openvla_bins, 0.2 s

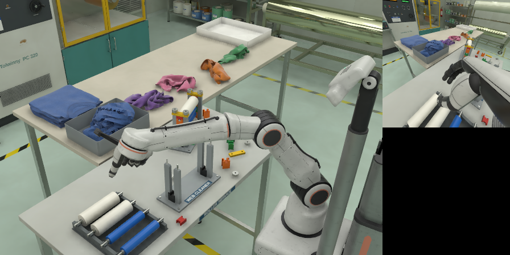R -260 136 1417, -46 66 59, 29 -52 80, 54, tips 21 29 177, 34 105 178, 9 104 178, -14 57 94, -30 55 85. Base. Camera 1103, 0 -84 -54

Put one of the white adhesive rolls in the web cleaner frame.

115 145 137 121 99 87 104 128 128 128 128 128 128 128 128 128 128 128 128 128 128 128 128 128 128
